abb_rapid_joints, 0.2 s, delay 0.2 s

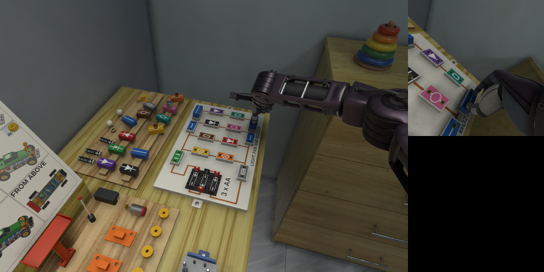R joints 98 74 -116 62 63 -64 78, 453 -635 56, 0 0 -100, 19 -98 0, 9, tips 13 24 104, 13 54 104, 5 37 63, -8 34 55, -18 33 50. Torso joints 558. Base. Camera 336 -9 568, 31 -65 -70, -90 -44 2
MoveAbsJ [98.5,73.8,-115.8,61.6,63.0,-63.5,78.5], vmax, fine, tool0;
g_MoveTo 9.0;
Set_thumb [12.9,24.0,103.8];
Set_index [13.1,54.5,104.4];
Set_middle [5.4,36.6,62.6];
Set_ring [-8.1,33.9,55.3];
Set_little [-18.0,32.9,49.8];
Set_torso [558.1];
Set_base [0.0,0.0,0.0];

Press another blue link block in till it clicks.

MoveAbsJ [95.1,72.5,-117.6,60.4,64.3,-59.8,80.9], vmax, fine, tool0;
g_MoveTo 16.1;
Set_thumb [12.7,18.6,104.6];
Set_index [12.8,59.5,105.7];
Set_middle [5.3,36.6,63.1];
Set_ring [-7.5,33.9,55.6];
Set_little [-17.8,32.8,49.4];
Set_torso [560.6];
Set_base [0.1,-0.2,0.0];
